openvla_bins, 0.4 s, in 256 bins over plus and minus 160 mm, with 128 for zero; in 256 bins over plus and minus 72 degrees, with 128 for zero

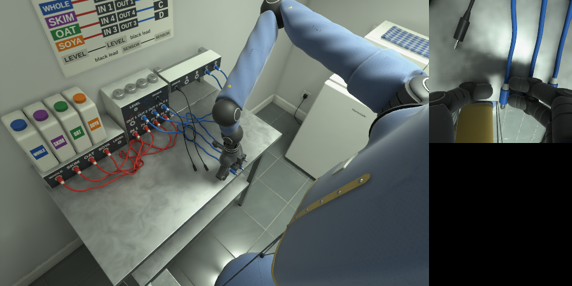R 66 120 1063, 2 58 81, 63 -64 44, 23, tips 0 -24 158, 15 22 160, -15 22 160. Base. Camera 898, 10 -63 -77

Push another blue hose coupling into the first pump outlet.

115 140 125 119 129 140 39 128 128 128 128 128 128 128 128 128 128 128 128
